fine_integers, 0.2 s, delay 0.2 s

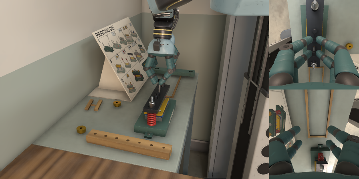R 276 -130 937, 0 0 -100, -96 27 0, 57, tips 18 -37 131, 19 36 131, -19 36 130, -19 -37 131. L 313 113 961, 6 20 -98, 96 -27 0, 6, tips 19 11 131, 19 -11 131, -19 -12 131, -19 12 131. Base. Camera 376 906 1273, 2 -92 -40, -100 -2 -1
27590,-12956,93666,18944,-25047,-13,5673,1842,-3673,13128,1857,3620,13054,-1857,3613,13050,-1857,-3734,13117,31262,11331,96106,-23985,-18160,-2513,568,1856,1112,13134,1857,-1075,13086,-1857,-1189,13110,-1857,1187,13105,0,0,0

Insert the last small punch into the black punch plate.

27582,-12946,93669,18940,-25042,-2,5699,1843,-3694,13129,1857,3654,13057,-1857,3647,13052,-1857,-3699,13116,31267,11330,95725,-23980,-18160,-2506,599,1856,1076,13147,1857,-1128,13125,-1857,-397,12817,-1857,389,12805,-4,19,-2
